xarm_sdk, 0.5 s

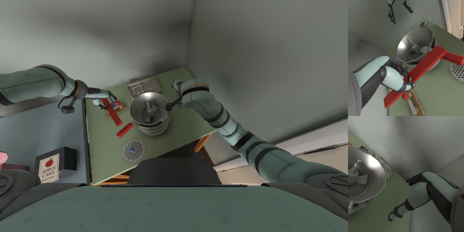R 428 -11 235, 20 6 -98, 95 26 20, 81, tips 13 -10 103, 18 89 104, 3 90 105. L 378 286 218, -6 8 -99, -61 79 10, 19, tips 13 -23 104, 20 -55 105, 5 -55 105. Base. Camera 94 2 638, 49 0 -87, 0 -100 0
right.set_servo_cartesian([428.0, -11.4, 234.6, 168.3, -0.1, 105.2])
right.set_gripper_position(850)
right.move_thumb(12.7, -10.4, 103.3)
right.move_index(17.8, 89.0, 104.3)
right.move_middle(3.4, 89.6, 105.3)
left.set_servo_cartesian([377.8, 285.5, 217.8, 174.0, 0.1, -142.2])
left.set_gripper_position(203)
left.move_thumb(12.7, -23.4, 104.1)
left.move_index(19.6, -55.3, 105.3)
left.move_middle(5.5, -55.2, 105.1)
base.move(0.0, 0.0, 0.0)

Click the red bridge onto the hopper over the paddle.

right.set_servo_cartesian([428.3, -11.5, 234.3, 168.3, -0.1, 105.2])
right.move_thumb(12.6, -10.3, 103.3)
left.set_servo_cartesian([401.6, 161.6, 226.4, 175.6, 0.1, -132.5])
left.set_gripper_position(49)
left.move_thumb(14.5, -38.4, 99.6)
left.move_index(18.8, -48.3, 103.3)
left.move_middle(5.0, -47.2, 102.1)
